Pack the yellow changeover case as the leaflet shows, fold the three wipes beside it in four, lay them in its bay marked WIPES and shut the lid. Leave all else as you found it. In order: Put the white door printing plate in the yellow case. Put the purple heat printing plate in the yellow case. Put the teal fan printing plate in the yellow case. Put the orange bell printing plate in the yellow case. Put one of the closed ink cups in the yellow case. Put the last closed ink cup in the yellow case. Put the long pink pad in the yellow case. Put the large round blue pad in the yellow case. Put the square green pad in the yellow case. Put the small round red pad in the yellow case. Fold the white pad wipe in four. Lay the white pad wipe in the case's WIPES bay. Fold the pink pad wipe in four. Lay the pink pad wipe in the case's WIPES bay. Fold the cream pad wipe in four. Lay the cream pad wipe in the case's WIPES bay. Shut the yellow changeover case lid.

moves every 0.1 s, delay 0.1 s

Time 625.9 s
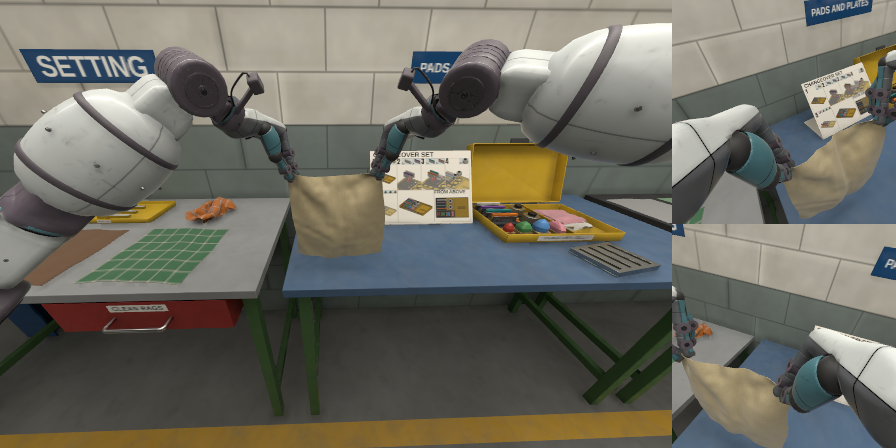C528 R527539388462592511496486599000t516554652i530555652m505567655e640514289 L472541390536593508487514402000t520450653i531439654m506436654e373559302

hold
hold
hold
hold
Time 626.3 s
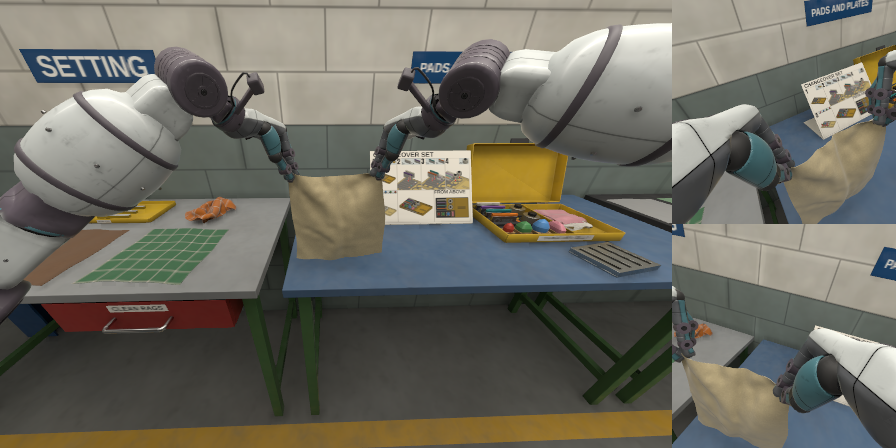C528 R527539388462592511496486599000t516554652i530555652m505567655e640514289 L472541390536593508487514402000t520450653i531439654m506436654e373559302

hold
hold
hold
hold
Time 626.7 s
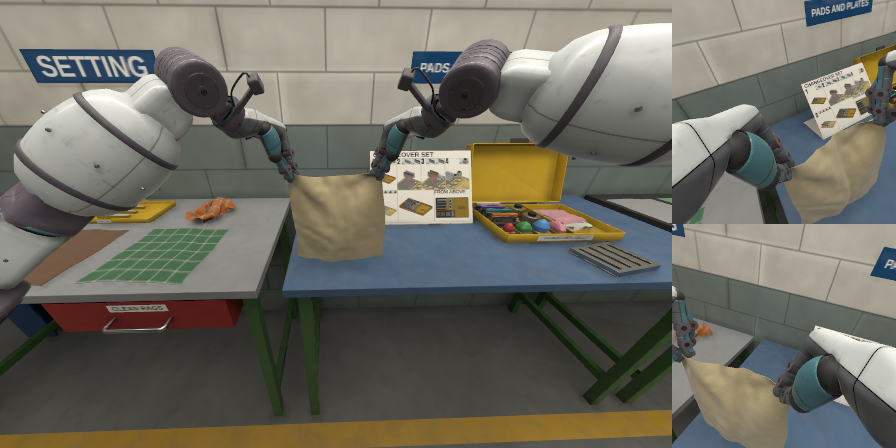C528 R527539388462592511496486599000t516554652i530555652m505567655e640514289 L472541390536593508487514402000t520450653i531439654m506436654e373559302

hold
hold
hold
hold
